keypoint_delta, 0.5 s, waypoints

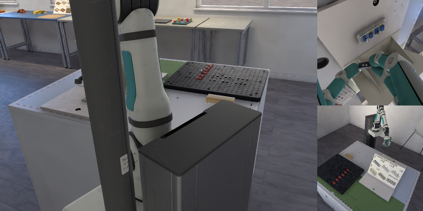R -283 430 1098, -29 72 64, 12 -63 77, 147, tips 0 -118 127, 9 -2 146, 5 8 147, -69 95 130, -24 -8 147. Base. Camera 624, -2 45 89, 100 4 0

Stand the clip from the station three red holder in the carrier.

R499499499501497503500503496t500500500i498502498m498497498r500500499l504501499 B579526485
